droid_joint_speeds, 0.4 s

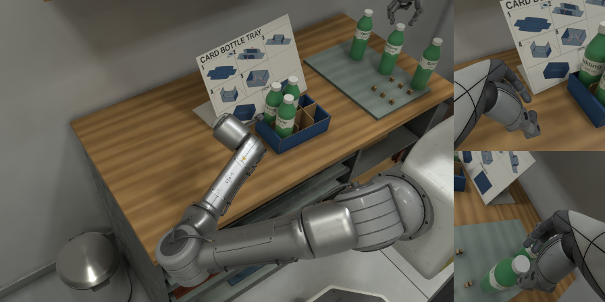R joints 72 79 -77 53 133 -63 -58, 675 -631 248, 0 0 -100, 79 61 0, 46, tips 13 19 134, 26 82 136, 6 81 136, -11 44 71. L joints 35 54 -49 123 34 -60 78, 609 145 141, -1 -42 -91, -100 3 0, 6, tips 17 -35 122, 18 -66 123, 7 -47 80, -11 -43 71. Torso joints 812. Base. Camera -117 688 1115, 54 -37 -75, -56 -83 1

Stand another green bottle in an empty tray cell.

[-0.08, -0.03, 0.03, -0.01, 0.01, 0.05, -0.04, 0.70, 0.004, 0.016, 0.000, 0.000, -0.022, 0.000, -0.001, -0.018, 0.000, 0.000, 0.000, 0.000, 0.00, 0.00, 0.00, 0.00, 0.00, 0.00, 0.00, 0.94, 0.000, 0.000, 0.000, 0.000, 0.000, 0.000, 0.000, 0.000, 0.000, 0.000, 0.000, 0.000, 0.000, 0.000, 0.000, 0.000]
